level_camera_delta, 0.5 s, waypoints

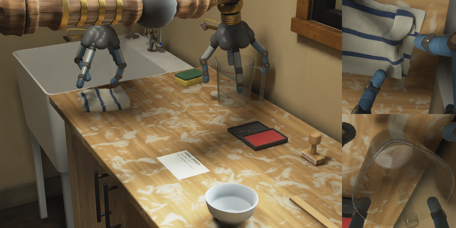R 198 636 1684, 12 98 13, 99 -12 4, 164, tips 0 -92 179, 92 0 179, 0 92 179, -92 0 179. L -237 674 1756, -4 100 -9, -95 -1 33, 70, tips 0 45 179, 146 0 158, 0 -45 179, -146 0 157. Camera 1635, 0 42 91, 100 1 0

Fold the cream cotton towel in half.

R500500500500500500501t500500500i500500500m500500500r500500500 L502541486504497503501t500500499i501500500m500501500r501500500
